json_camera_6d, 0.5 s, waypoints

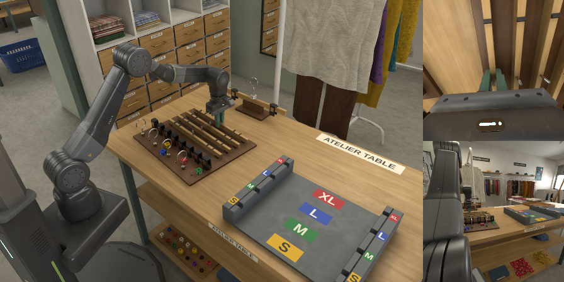R 37 -77 1460, 5 80 60, -77 41 -49, 11. Base. Camera 834, -5 -80 -59
{"arm": {"position": [0.037, -0.077, 1.460], "rotation": [0.642, 0.433, -0.633, -0.765, 0.414, -0.493], "gripper": 0.011}, "base": [0.000, 0.000, 0.000]}

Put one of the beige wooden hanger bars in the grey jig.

{"arm": {"position": [0.032, -0.151, 1.405], "rotation": [0.642, 0.433, -0.633, -0.765, 0.414, -0.493], "gripper": 0.000}, "base": [0.000, 0.000, 0.000]}
